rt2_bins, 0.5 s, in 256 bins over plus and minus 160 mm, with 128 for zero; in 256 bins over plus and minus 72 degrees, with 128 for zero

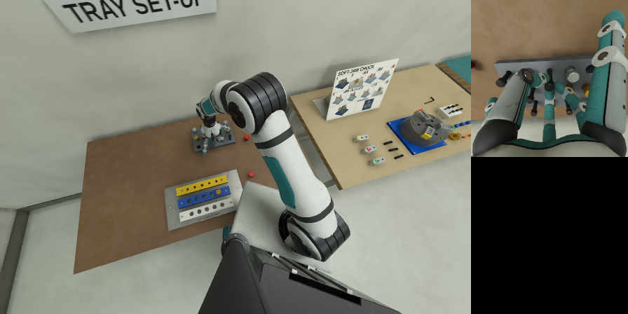R 410 471 86, 0 0 -100, 40 92 0, 12, tips 0 -13 145, 104 -34 137, 9 12 145, -9 12 146, -106 -34 135. Base. Head 18 66. Camera 0 209 875, 39 12 -91, 30 -95 0

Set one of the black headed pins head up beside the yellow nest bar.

0 48 94 141 128 129 133 255 128 130 127 126 129 129 127 127 127 129 127 127 136 130 133 128 128 128 128 128
